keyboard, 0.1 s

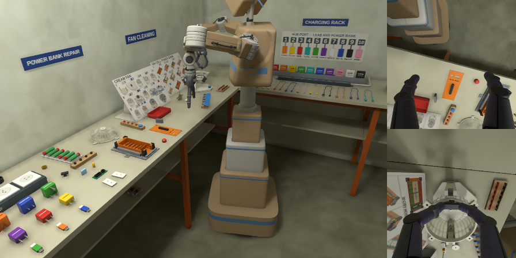R 51 567 2273, 0 100 -2, 90 0 -43, 25, tips 0 -21 145, 0 21 145. L -32 538 1401, -1 100 0, -18 0 -98, 126, tips 0 75 146, 0 -74 147. Base. Camera 1587, -2 46 89, 100 4 0

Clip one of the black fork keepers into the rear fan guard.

R> d1 f4 w4 x15
